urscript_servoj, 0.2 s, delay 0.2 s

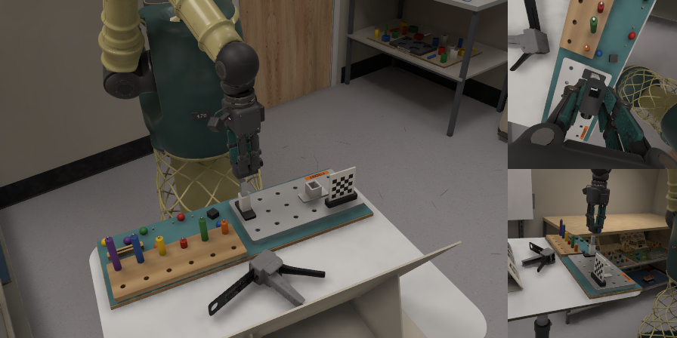R joints 159 -9 26 100 -2 -57 101, 656 72 179, 0 -1 -100, -96 -29 0, 31. Torso joints 565. Camera 1524 -30 785, -80 11 -59, 18 98 -6
servoj([2.7803, -0.1566, 0.4521, 1.7510, -0.0369, -0.9997, 1.7700])
rq_move(184)
set_torso([0.565])

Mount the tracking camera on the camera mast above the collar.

servoj([2.7638, -0.1539, 0.4658, 1.7591, -0.0555, -0.9793, 1.8621])
rq_move(214)
